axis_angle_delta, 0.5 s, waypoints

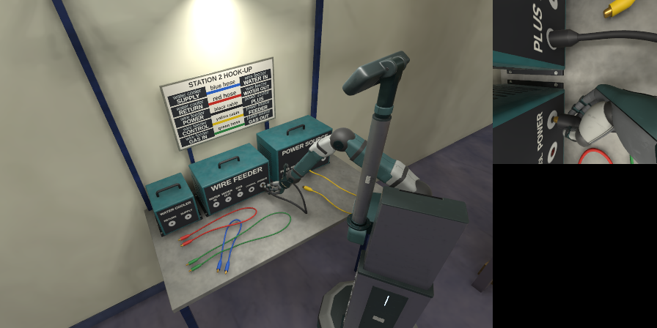R 175 681 926, -8 95 -29, 28 -25 -93, 20, tips 14 29 124, 21 65 126, 4 65 124. Base. Camera -875 186 1977, 69 40 -59, 44 -89 -10

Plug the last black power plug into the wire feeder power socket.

position: 0.7 0.8 0.2; rotation: -0.46 -0.88 -0.06 0.6; gripper: 0.6; thumb: 1.0 3.8 -1.8; index: -0.1 -3.4 -1.7; middle: 0.0 -0.7 -0.2
base: 0.0 0.0 0.0
